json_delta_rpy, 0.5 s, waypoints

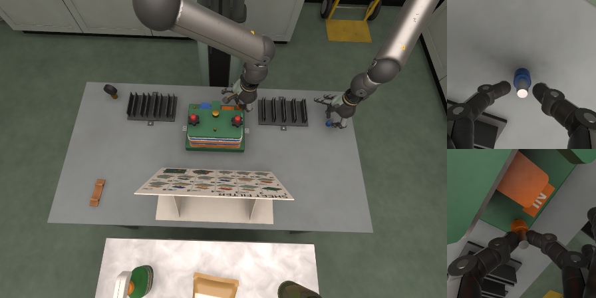R 353 95 88, -12 -10 -99, -77 -62 16, 4, tips 0 -11 143, 23 78 145, 0 11 147, -23 78 145. L 380 472 40, 0 0 -100, 93 37 0, 24, tips 0 22 145, 23 -103 129, 0 -20 146, -23 -102 130. Base. Camera 869 26 906, -37 1 -93, -3 100 3

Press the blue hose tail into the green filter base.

{"right": {"position": {"x": -0.5, "y": -0.1, "z": -7.2}, "rotation": {"roll": 0.1, "pitch": -0.2, "yaw": 0.1}, "grip": 0.00, "thumb": {"thumb_x": 0.0, "thumb_y": 24.1, "thumb_z": -13.0}, "index": {"index_x": 0.0, "index_y": -0.3, "index_z": 0.1}, "middle": {"middle_x": 0.0, "middle_y": -45.0, "middle_z": -36.0}, "ring": {"ring_x": 0.0, "ring_y": -0.3, "ring_z": 0.1}}, "left": {"position": {"x": 0.0, "y": -0.3, "z": 0.6}, "thumb": {"thumb_x": 0.0, "thumb_y": 0.1, "thumb_z": -0.1}, "index": {"index_x": 0.0, "index_y": 0.1, "index_z": 0.1}, "middle": {"middle_x": 0.0, "middle_y": -0.4, "middle_z": 0.1}, "ring": {"ring_x": 0.0, "ring_y": -0.9, "ring_z": -0.6}}, "base": {"forward": 0.1, "left": 0.0, "turn_left": 0.0}}
